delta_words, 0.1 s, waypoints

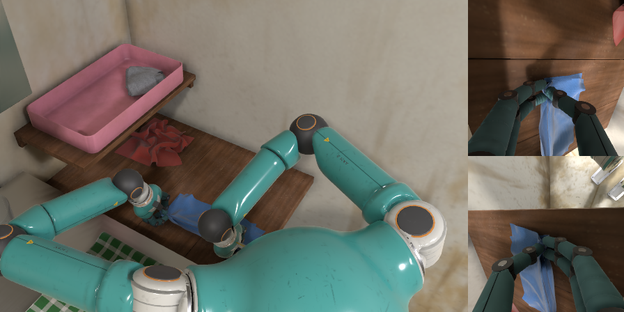R 24 998 722, 22 89 40, -45 46 -77, 0, tips 0 -12 145, 12 3 145, -12 3 147. L -181 1000 836, 22 90 38, 46 -44 77, 0, tips 0 8 146, 12 -7 147, -12 -6 147. Base. Camera 1848, 1 68 73, 100 -2 0

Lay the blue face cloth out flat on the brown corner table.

R left 7 down 2 near 13 tipaway 0t500516492i500491496m500487493 L left 8 down 2 near 11 tipaway 0 open 1t500483492i500514494m500512494 B500500500
